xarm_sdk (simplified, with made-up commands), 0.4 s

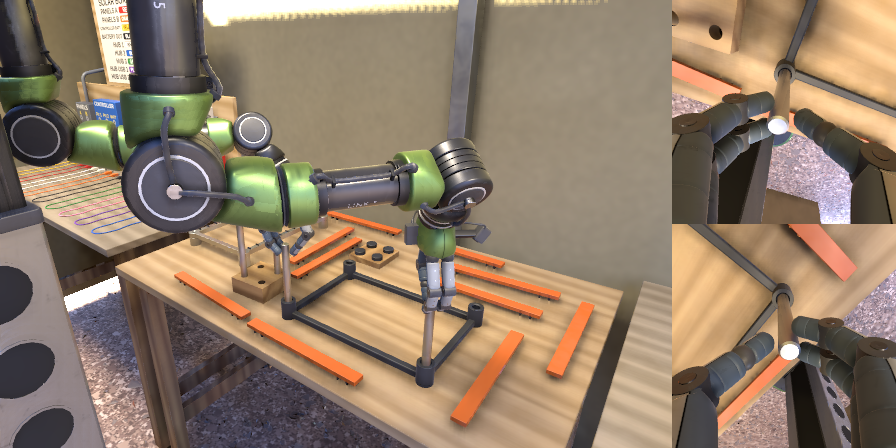R 374 -360 166, -3 -3 -100, -71 -71 4, 15, tips 0 -16 144, 12 14 145, -12 16 145. L 373 -37 166, -1 4 -100, 26 -96 -4, 15, tips 0 16 143, 12 -16 145, -12 -15 145. Base. Camera -206 -628 557, 72 58 -38, 62 -78 -1
right.set_servo_cartesian([374.2, -360.2, 166.1, 177.6, -0.3, -45.1])
right.set_gripper_position(98)
right.move_thumb(0.0, -16.4, 143.7)
right.move_index(11.5, 14.3, 144.7)
right.move_middle(-11.5, 16.1, 145.2)
left.set_servo_cartesian([373.3, -36.5, 166.5, -177.5, -0.3, 15.3])
left.set_gripper_position(99)
left.move_thumb(0.0, 16.3, 143.3)
left.move_index(11.5, -15.8, 145.3)
left.move_middle(-11.5, -15.0, 145.1)
base.move(0.0, 0.0, 0.0)

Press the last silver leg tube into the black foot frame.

right.set_servo_cartesian([384.7, -316.6, 233.2, 178.2, -0.1, -40.2])
right.set_gripper_position(176)
right.move_thumb(0.0, -22.2, 145.2)
right.move_index(11.5, 21.3, 145.7)
right.move_middle(-11.5, 21.1, 146.2)
left.set_servo_cartesian([378.9, 8.8, 229.1, -178.2, -0.3, 15.2])
left.set_gripper_position(177)
left.move_thumb(0.0, 21.3, 145.0)
left.move_index(11.5, -20.8, 146.3)
left.move_middle(-11.5, -21.8, 146.8)
base.move(0.0, 0.2, 0.0)
